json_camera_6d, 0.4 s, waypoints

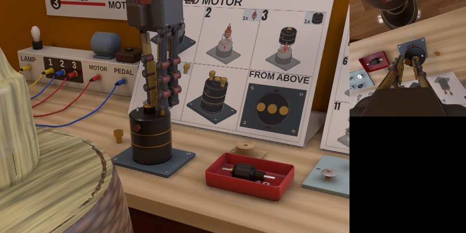R -26 -39 878, 5 93 35, -71 -21 67, 26. Camera 411, -5 -93 -36
{"arm": {"position": [-0.026, -0.039, 0.878], "rotation": [-0.705, 0.283, -0.650, -0.707, -0.214, 0.674], "gripper": 0.026}}

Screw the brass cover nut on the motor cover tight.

{"arm": {"position": [-0.026, -0.039, 0.877], "rotation": [-0.967, 0.131, -0.217, -0.249, -0.332, 0.910], "gripper": 0.014}}
